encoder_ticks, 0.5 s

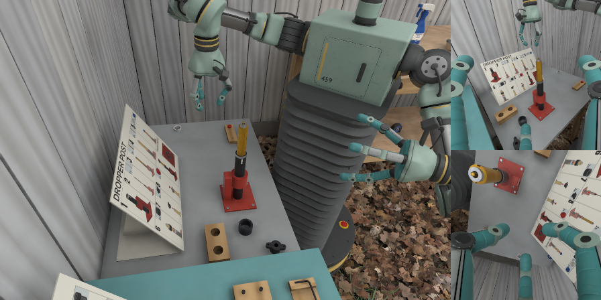R joints 114 50 -93 106 -116 125 -111, 453 -267 370, 1 -1 -100, 56 -83 1, 52, tips 0 -34 147, 29 17 147, -29 17 147. L joints 31 32 2 117 -97 92 -127, 438 131 385, 13 -99 -7, -91 -15 39, 142, tips 0 82 147, 71 -41 147, -71 -41 147. Torso joints 341. Base. Camera 1009 160 799, -63 -41 -66, -56 83 3
3344,2620,991,3257,733,3470,790,52,0,-34,147,29,17,147,-29,17,147,2397,2407,2072,3381,949,3095,603,142,0,82,147,71,-41,147,-71,-41,147,341,0,0,2048

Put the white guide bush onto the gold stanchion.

3276,2845,965,3492,611,3387,923,52,0,-33,147,29,17,147,-30,17,147,2396,2408,2073,3379,950,3095,601,142,0,82,147,71,-41,147,-71,-41,147,341,0,0,2048
